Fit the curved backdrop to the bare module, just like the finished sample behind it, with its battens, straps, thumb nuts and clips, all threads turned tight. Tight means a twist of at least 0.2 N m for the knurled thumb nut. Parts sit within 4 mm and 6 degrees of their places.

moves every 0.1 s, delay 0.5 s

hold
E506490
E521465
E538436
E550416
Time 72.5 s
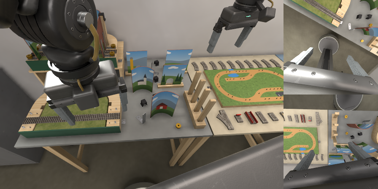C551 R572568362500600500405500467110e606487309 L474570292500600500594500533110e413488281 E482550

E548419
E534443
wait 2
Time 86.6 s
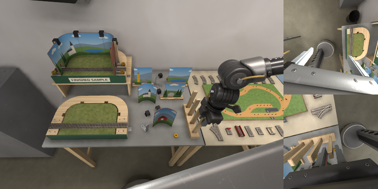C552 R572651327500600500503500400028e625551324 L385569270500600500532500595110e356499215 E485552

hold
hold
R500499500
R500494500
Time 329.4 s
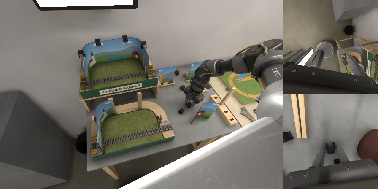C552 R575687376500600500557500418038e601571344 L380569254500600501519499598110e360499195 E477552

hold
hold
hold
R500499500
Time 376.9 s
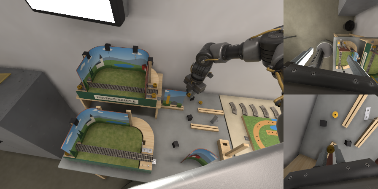C552 R570663375500600500564501423024e600556339 L386570272500600501534499594110e355500218 E486552

R483502461500452500500
R478502463500452500500
R474502465499451500500e490510506
R473502467500452500500e484510509
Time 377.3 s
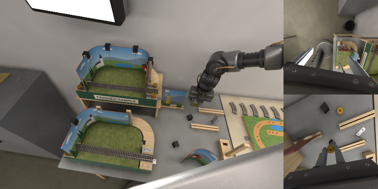C552 R573663357499600500598501483024e614556332 L386570272500600500534499594110e356500218 E486552

R471502469500452500500
R469501470500451500500
R467501472500452500500
R466501473500452500500
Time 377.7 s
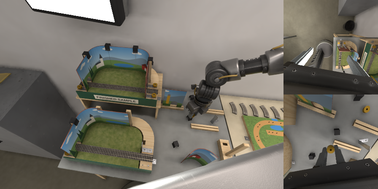C552 R566664341500600500586500551024e615557331 L386570272500600501534499594110e356500218 E486552

R465502474499452500500
R464501475500452500500e451508516
R464501476500452500500e447505515
R463502477500452500500
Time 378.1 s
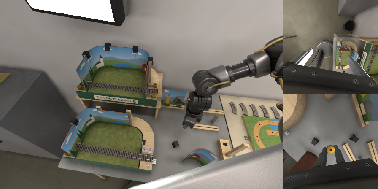C552 R554664328500600500532500595024e606560336 L386570272500600501534499594110e356500218 E486552

R463502478499452500500
R463501479500453500500
R462501479500452501500
R463501480500453500500e446504498
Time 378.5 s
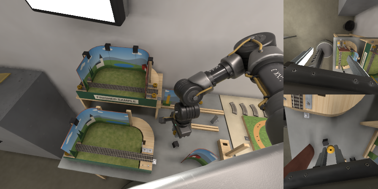C552 R539665316500600500463500593024e588564343 L386570272500600501534499594110e356500218 E486552

R466502483500457500500e450502495
R471503486500464500500
R482507490500477500500
R491509496500489500500
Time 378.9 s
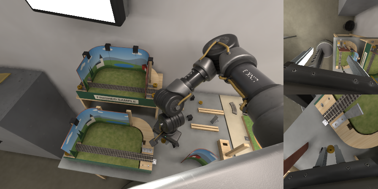C552 R524666307500600500412500547024e565568346 L386570272500600500534499594110e356500218 E486552

R498507499500496501500
hold
hold
hold
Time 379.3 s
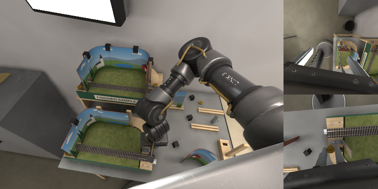C552 R511667300500600500400500491024e545570344 L386570272500600501534499594110e356500218 E486552

R500500500
R500502500
R500505501
R500506501
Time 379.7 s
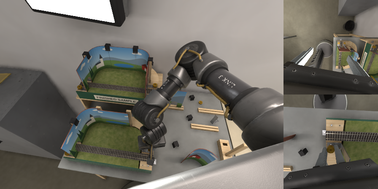C552 R509670299499600500401499485024e542572343 L386570272500600500534499594110e355500218 E486552

R500506500
R500505500
R500506500
R500506500
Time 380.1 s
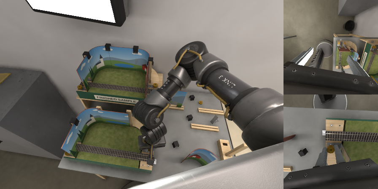C552 R509670299500600500401500485024e543572343 L386570272500600501534499594110e356500218 E486552

R500506500
R500500500
hold
hold
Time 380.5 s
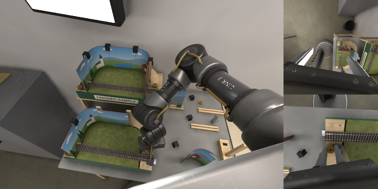C552 R509673299499600500401499485024e543575342 L386570272500600501534499594110e356500218 E486552

hold
hold
hold
R500500500500524500500
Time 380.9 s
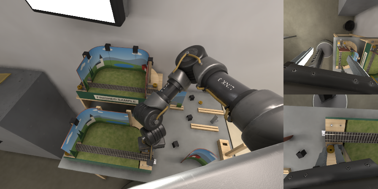C552 R509674300499600500401500485024e543576342 L386570272500600501534499594110e356500218 E486552

R500500500500547500500
R500500500499558500500
R500500500499559500500
R499500500500559500500
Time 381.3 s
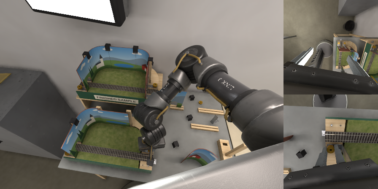C552 R509674300500600500401500485024e543576342 L386570272500600501534499594110e356500218 E486552

R499500500500559500500e502504499
R499500500500559500500
R499500500500559500500
R499500501500559500500
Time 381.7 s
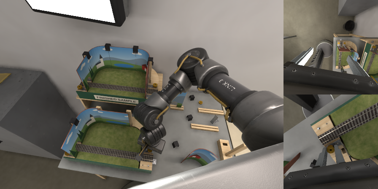C552 R509674299500600500412500548024e545578342 L386570272500600501534499594110e356500218 E486552

R499500501500559500500
R499500501500560500500e497495501
R499500501500560500500e495492502
R499500501500558500500
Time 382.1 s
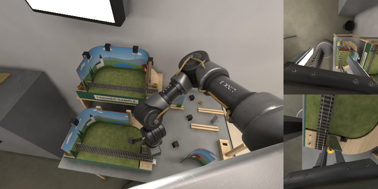C552 R509674299500600500479500598024e546580341 L386570272500600501534499594110e356500218 E486552

R499500501500559500500
R499500501500559500500e502503499
R499500501500559500500e496494502
R500500501500559500500
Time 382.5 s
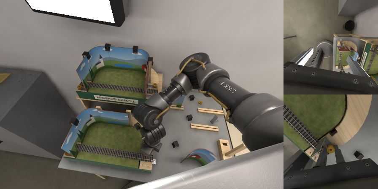C552 R509674299500600500560500580024e547582341 L386570272500600501534499594110e355500218 E486552

R500500502500559500500e500500499
R500500501500559500500
R500500501500559500500e500501499
R500500501500559500500e496495501
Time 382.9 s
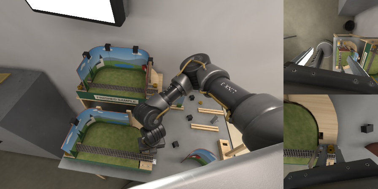C552 R509674299500600499600500508024e548582341 L386570272500600501534499594110e355500218 E486552

R500500501500559500500
R500500501500559499500e500501500
R500500501500559500500
R500500501500559500500
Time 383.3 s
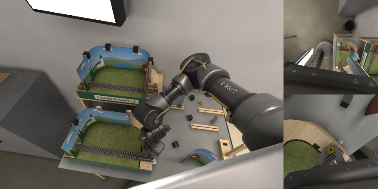C552 R509674299499600500571500429024e548582341 L386570272500600501534499594110e356500218 E486552

R500500501500555500500
R500500500500535500500e502502500
R500500500500514500500
hold
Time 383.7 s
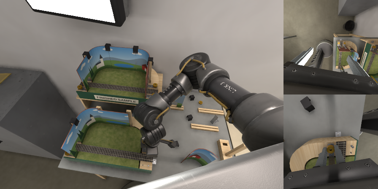C552 R509674299500600500494500400024e547582341 L386570272500600501534499594110e356500218 E486552

hold
R500500500500499500510
R500500500500499500507
hold
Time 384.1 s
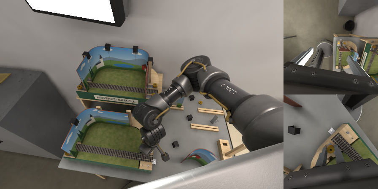C552 R509674299500600500436500423024e548584340 L386570272500600501534499594110e356500218 E486552

hold
R500500500500496500500
R501500500500476500500
R501500500500453500500
R500499500500442500500e496492503
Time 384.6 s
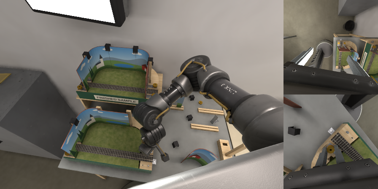C552 R509674299500600500436500423028e548584340 L386570272500600501534499594110e356500218 E486552

R500500500500439500500
R500500500500439500500
R500500500500438500500e496493502
R500500500500439500500
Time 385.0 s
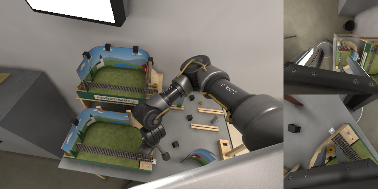C552 R509674299500600500447500415031e548583340 L386570272500600501534499594110e356500218 E486552

R500500499500439500500
R500500500500439500500e494492502
R500500500500439500500
R500499500500438500500
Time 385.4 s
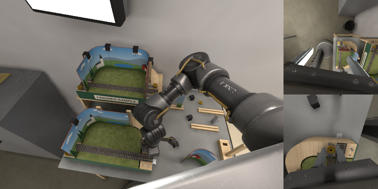C552 R509674300500600500530500404031e547581341 L386570272500600501534499594110e356500218 E486552

R501499500500438500500
R500500500500439501500e495491501
R500500500500440500500
R500500500500439500500
